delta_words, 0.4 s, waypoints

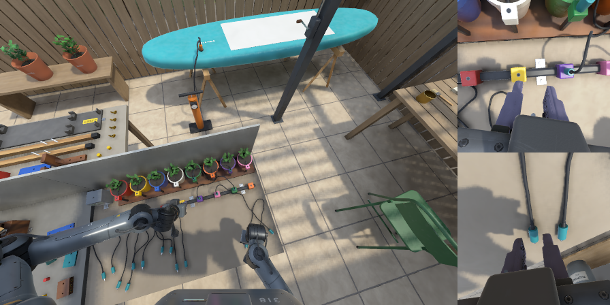R 100 900 -100, -5 96 -26, 98 0 -20, 26. L -240 812 76, 0 94 34, 100 0 0, 30. Base. Head 0 66. Camera 953, 0 91 41, 100 0 0

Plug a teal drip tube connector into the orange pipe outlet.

R left 4 down 31 near 15 tipnear 13 tipleft 3 close 2 L left 1
